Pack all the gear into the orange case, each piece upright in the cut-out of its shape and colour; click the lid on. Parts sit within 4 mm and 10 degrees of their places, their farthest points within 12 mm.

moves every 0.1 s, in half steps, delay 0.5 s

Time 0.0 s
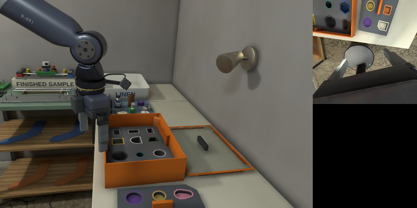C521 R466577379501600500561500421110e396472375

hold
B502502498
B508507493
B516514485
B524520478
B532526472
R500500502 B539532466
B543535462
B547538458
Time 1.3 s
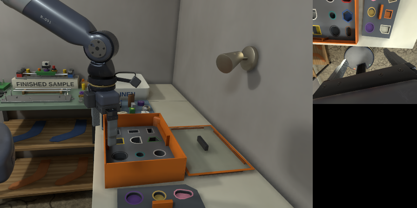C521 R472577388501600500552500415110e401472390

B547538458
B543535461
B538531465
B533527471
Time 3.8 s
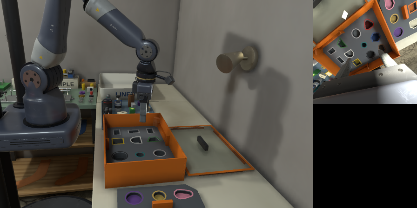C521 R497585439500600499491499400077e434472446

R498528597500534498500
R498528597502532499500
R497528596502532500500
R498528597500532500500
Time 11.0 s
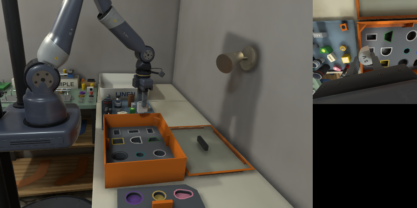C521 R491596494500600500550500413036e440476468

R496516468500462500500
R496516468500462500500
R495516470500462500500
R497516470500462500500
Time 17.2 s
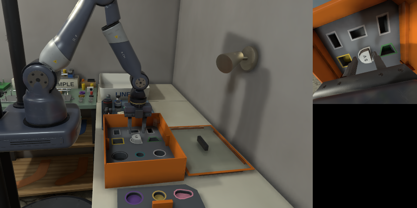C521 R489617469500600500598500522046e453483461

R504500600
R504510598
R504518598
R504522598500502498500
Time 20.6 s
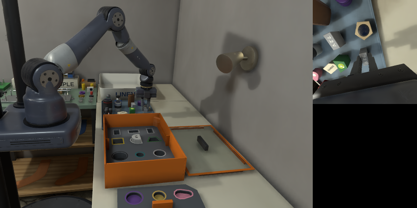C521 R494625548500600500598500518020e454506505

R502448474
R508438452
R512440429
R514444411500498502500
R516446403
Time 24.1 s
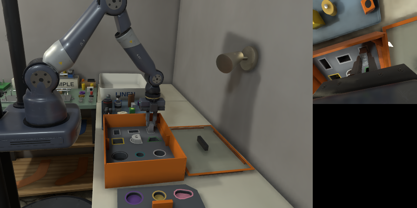C521 R503620489500600500598500522019e460491472

R498510500
R499510498
R499508498
R498504500
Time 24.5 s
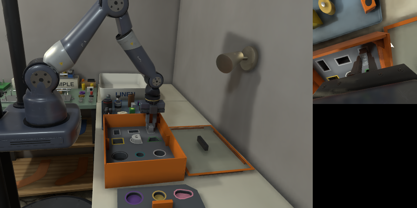C521 R503622489500600500598500522019e462492473

R498502500
hold
hold
R498498500500500500500
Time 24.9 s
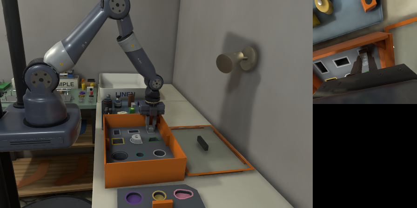C521 R503624489500600500598500522019e463494473

hold
hold
R500498498
R500498498500500500511
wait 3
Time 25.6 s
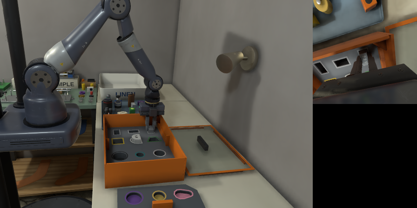C521 R503625489500600500598500522019e463494474

R498494500
R498482500
R497464505
R492440516
R486426530
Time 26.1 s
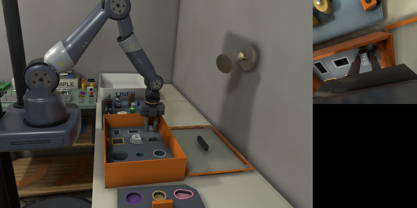C521 R503625489500600500598500522030e463494473

R480430547502498500500
R476448562502498500507
R468476579500498500500
R464498588
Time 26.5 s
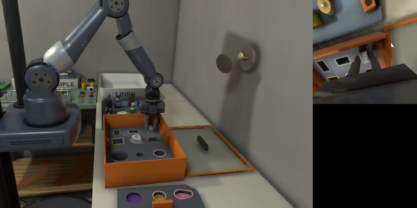C521 R503621490500600500598500522030e461491473

R463510592500498500500
R462514594
R463516592502498500500
R463516592502496500500
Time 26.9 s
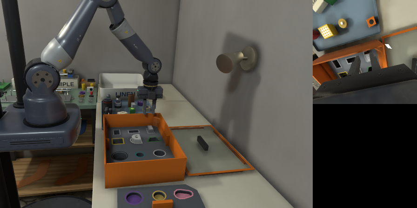C521 R499607500500600500597499523034e451484474

R462516594
R463516592500498500500
R463516592
R463516590502498500500
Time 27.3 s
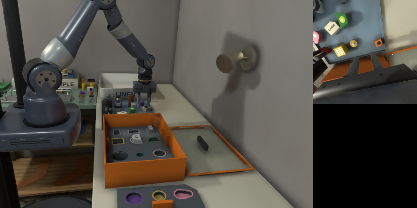C521 R492608520501600500597500524037e448487485

R468514579502496500500
R474514562
R483514543
R490512524
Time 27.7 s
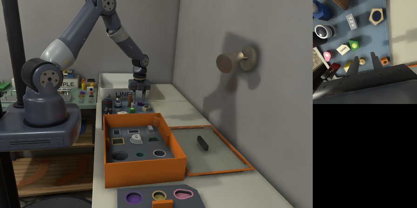C521 R484612541500600499597500526037e445492497

R493508513
R497504505
hold
hold
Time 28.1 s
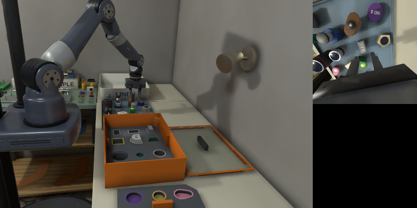C521 R477615558500600500596500528037e442500508

R499498498
hold
R499502498
R499508498
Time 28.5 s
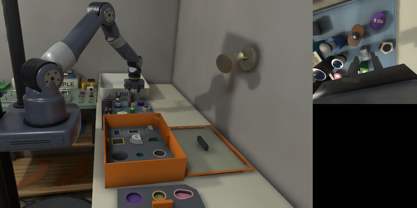C521 R476618563500600500596500528037e442502511

R499516498
R499522498
R500524498
R500520498
R499512498
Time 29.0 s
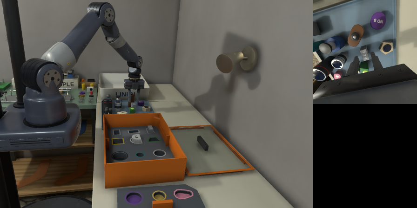C521 R476618563500600500596500528037e442502511

R499506498
hold
hold
R500498498500500500472
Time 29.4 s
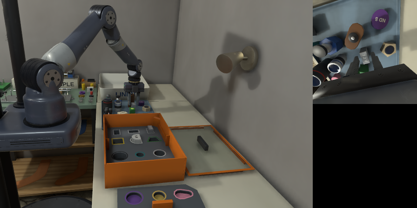C521 R476623563500600500596500528037e443505512

hold
R499498498
hold
hold
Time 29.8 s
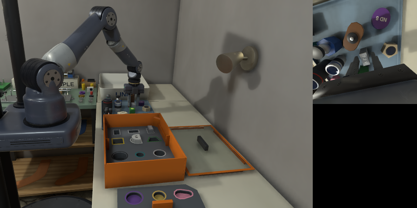C521 R476625562500600500596500528037e443506513

hold
R500492500
R500476498
R498456491
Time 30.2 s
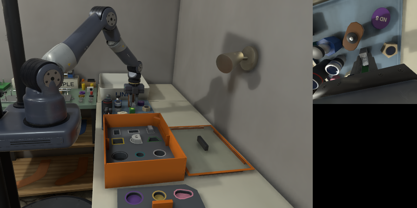C521 R476625562500600500596500528020e444506513

R496432476
R495424455
R491438428500502500500
R488454408
R488466400500502500500
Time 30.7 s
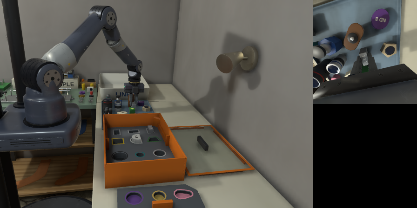C521 R476623563500600500596500528019e443505512

R487474396
R487476394500502500500
R487474394500504500500
R487474394
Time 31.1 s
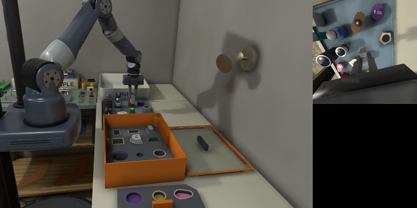C521 R474609553500600500596500527019e439493502

R487476394498502501500
R489476394498502501500
R489480394498502500500
R487490394498502500500
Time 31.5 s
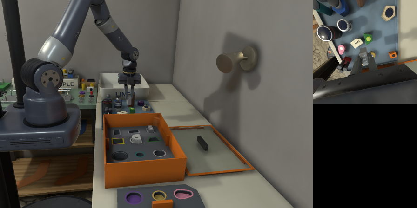C521 R472603531500600501597499526019e435481488

R488504400500502500500
R491528421500502500500
R493550438
R496566458
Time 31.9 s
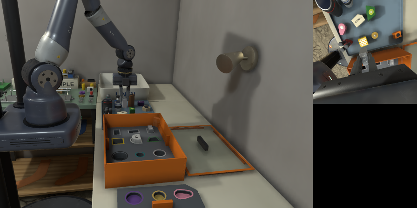C521 R469598508500600501597500524019e429473473

R497568472
R498554485500502500500
R498532493
R499516498
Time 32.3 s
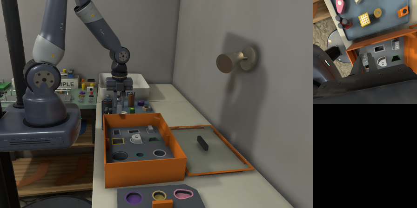C521 R466599487500600501597500522019e426470463

R500510498
hold
hold
hold
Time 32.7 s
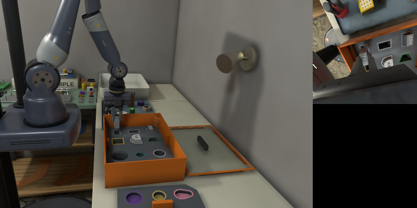C521 R465613481500600500598500522019e439476467

hold
R500502498
R501506496500498500500
R501510496
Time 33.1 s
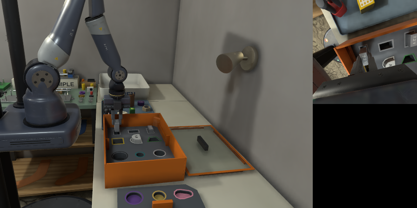C521 R465616480500600500598500521019e442477469

R500510498
R498510500
R498510500
R498510500
R500508498
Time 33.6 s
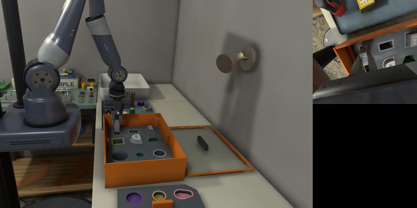C521 R465617480500600500598500522019e443478469

R500508498
R500510500
R498510500
R499510498
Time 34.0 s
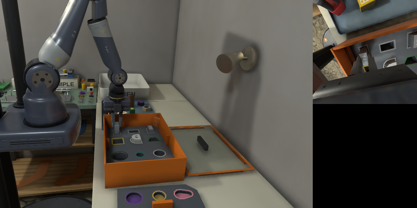C521 R465619480500600500597500522019e445479470

R499510498
R500510498
R500508500
R500508500
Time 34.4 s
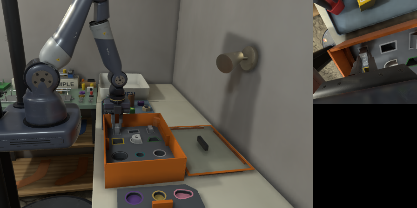C521 R465621480500600500598500522019e447481471

R500506498
R499504498
hold
hold
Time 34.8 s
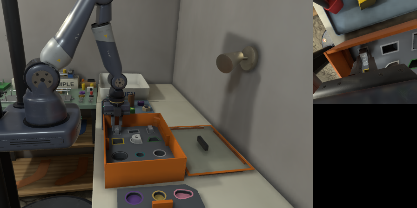C521 R465624480500600500597500522019e450483472

hold
R500498498500500500511
hold
hold
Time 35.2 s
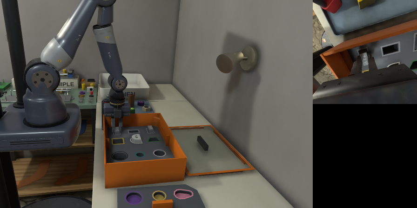C521 R465625480500600500598500522019e451484473

hold
R498494500
R498480501
R496458507
